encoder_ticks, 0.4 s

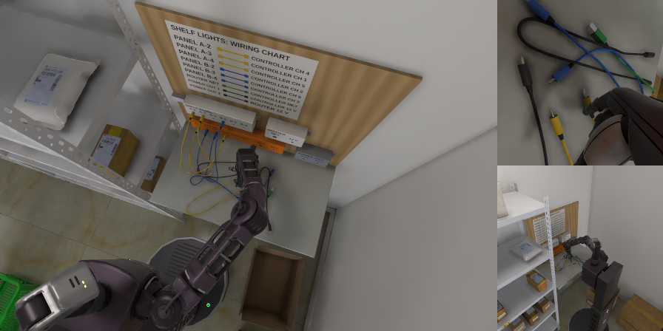R joints 97 28 -132 65 125 -72 136, 539 -175 898, 1 59 -81, -46 -71 -53, 60, tips 12 -10 103, 13 89 104, 6 36 62, -9 34 55, -18 33 50. Torso joints 695. Base. Camera 250 -314 1977, 31 10 -94, 31 -95 1
3153,2364,542,2786,3472,1234,3596,60,12,-10,103,13,89,104,6,36,62,-9,34,55,-18,33,50,695,0,0,2048

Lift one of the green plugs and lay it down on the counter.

3153,2428,577,2814,3455,1272,3341,29,13,13,105,12,68,105,6,36,62,-9,34,55,-18,33,50,694,0,0,2048
